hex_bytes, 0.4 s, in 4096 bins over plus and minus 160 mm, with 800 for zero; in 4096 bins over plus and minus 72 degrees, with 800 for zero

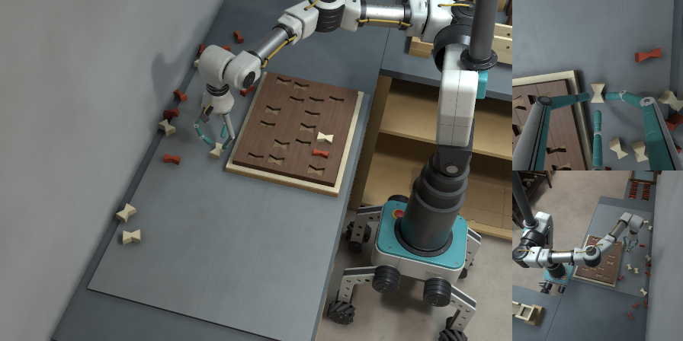R -72 1405 1251, 0 100 0, -59 0 80, 36, tips 0 -24 199, 21 12 199, -21 12 200. Base. Camera 2259, 2 78 63, 100 -2 0

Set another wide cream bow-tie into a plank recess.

7F37FD8E580280080FCD28008178007EC7F77F581E7E9802800800800
